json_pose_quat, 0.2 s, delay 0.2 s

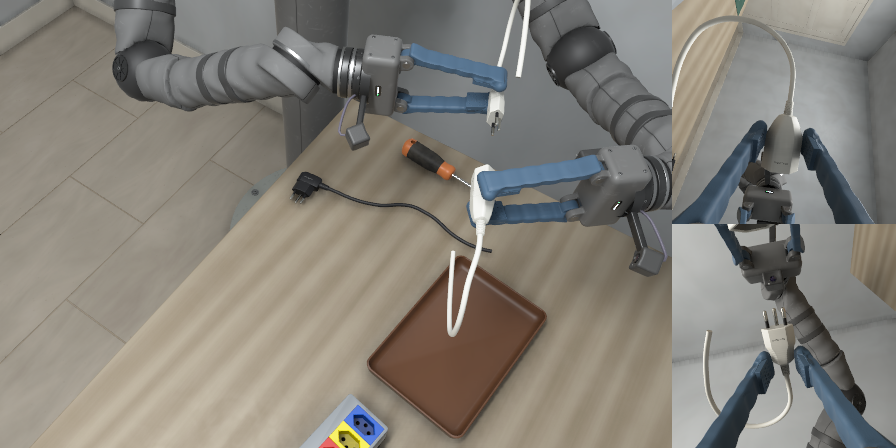R 455 273 292, 9 100 1, -5 2 -100, 25. L 620 260 286, 20 -98 -2, 5 -2 100, 41. Camera 1016 109 819, -55 -2 -84, -8 100 2
{"right": {"position": [0.455, 0.273, 0.292], "rotation": [0.712, -0.700, 0.050, -0.016], "gripper": 0.025}, "left": {"position": [0.620, 0.260, 0.286], "rotation": [0.696, 0.711, 0.086, 0.055], "gripper": 0.041}}

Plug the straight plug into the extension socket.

{"right": {"position": [0.504, 0.259, 0.291], "rotation": [0.715, -0.697, 0.050, -0.009], "gripper": 0.000}, "left": {"gripper": 0.031}}
